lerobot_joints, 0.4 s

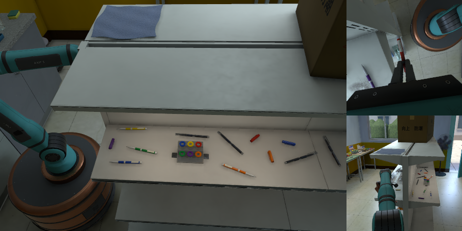R joints -7 -24 118 -6 87 -68, 412 18 47, 0 -10 -99, -97 25 -2, 8. Base. Camera 675 -965 923, 6 67 -74, 99 -13 -4
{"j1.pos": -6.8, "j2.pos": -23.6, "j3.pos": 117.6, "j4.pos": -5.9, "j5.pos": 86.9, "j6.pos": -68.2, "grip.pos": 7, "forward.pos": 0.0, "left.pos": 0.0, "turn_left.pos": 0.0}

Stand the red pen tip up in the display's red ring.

{"j1.pos": 12.4, "j2.pos": -33.1, "j3.pos": 120.1, "j4.pos": 11.0, "j5.pos": 83.6, "j6.pos": -74.5, "grip.pos": 5, "forward.pos": 0.0, "left.pos": 0.1, "turn_left.pos": 0.0}
